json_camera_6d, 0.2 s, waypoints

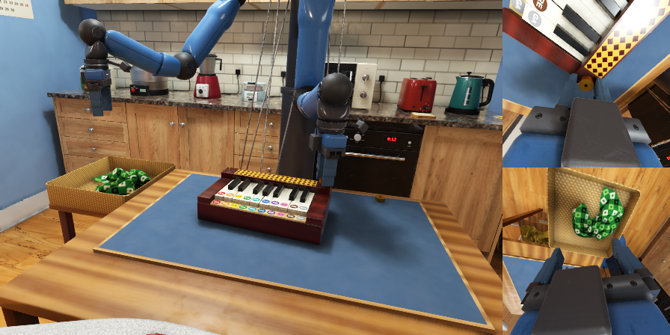R -471 -184 998, -3 94 34, -15 -34 93, 94. L 190 28 809, -3 94 34, -12 -34 93, 34. Base. Camera 401, 3 -94 -33
{"right": {"position": [-0.471, -0.184, 0.998], "rotation": [-0.988, 0.025, -0.150, -0.150, -0.337, 0.930], "gripper": 0.094}, "left": {"position": [0.190, 0.028, 0.809], "rotation": [-0.992, 0.012, -0.127, -0.123, -0.336, 0.934], "gripper": 0.034}, "base": [0.000, 0.000, 0.000]}

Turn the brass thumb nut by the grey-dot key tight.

{"right": {"position": [-0.471, -0.184, 0.998], "rotation": [-0.988, 0.025, -0.150, -0.150, -0.337, 0.930], "gripper": 0.094}, "left": {"position": [0.190, 0.028, 0.809], "rotation": [-0.813, 0.171, -0.557, -0.582, -0.290, 0.760], "gripper": 0.034}, "base": [0.000, 0.000, 0.000]}
